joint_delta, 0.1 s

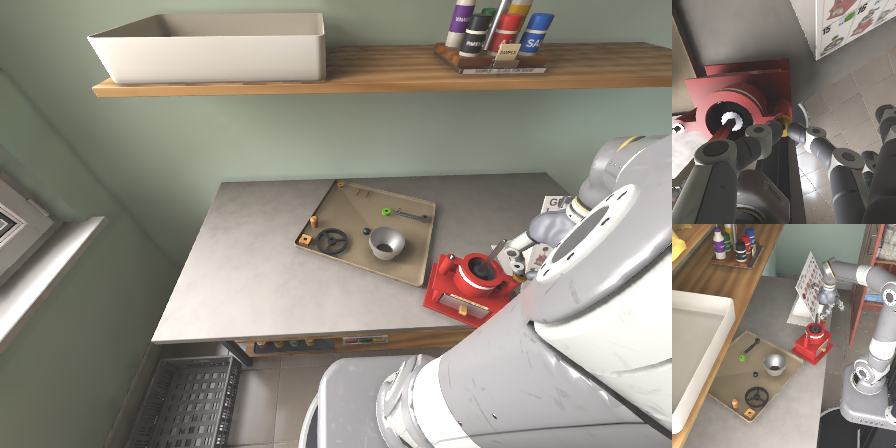R joints 39 -6 -11 118 -24 80 53, 299 -298 1025, 0 -1 -100, -58 -82 1, 4, tips 0 -13 175, 30 108 169, 0 14 178, -30 108 169. Torso joints 635. Base. Camera 19 153 1504, 68 -3 -73, -4 -100 0

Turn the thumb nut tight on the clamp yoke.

R513501513502503502743496t500521489i500492505m500464480r500492505 B500500500
